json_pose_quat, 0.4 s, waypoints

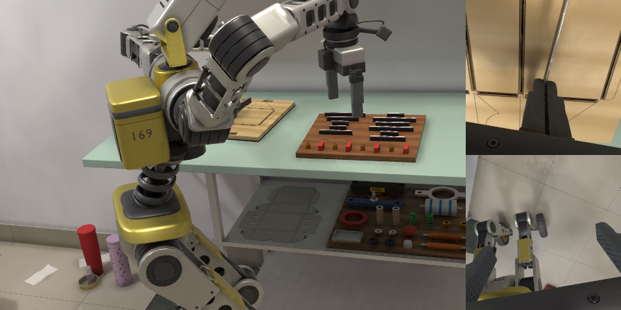R 330 -280 327, 0 0 -100, 0 -100 0, 110. L 286 523 70, 0 0 -100, 65 -76 1, 1. Base. Camera -159 -1466 811, 18 89 -41, 96 -25 -12
{"right": {"position": [0.330, -0.280, 0.327], "rotation": [0.000, -1.000, 0.000, 0.000], "gripper": 0.110}, "left": {"position": [0.286, 0.523, 0.070], "rotation": [0.003, 0.938, 0.347, 0.000], "gripper": 0.001}, "base": [0.000, 0.000, 0.000]}

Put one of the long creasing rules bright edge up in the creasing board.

{"left": {"position": [0.272, 0.546, 0.059], "rotation": [-0.001, 0.912, 0.411, 0.000], "gripper": 0.000}}
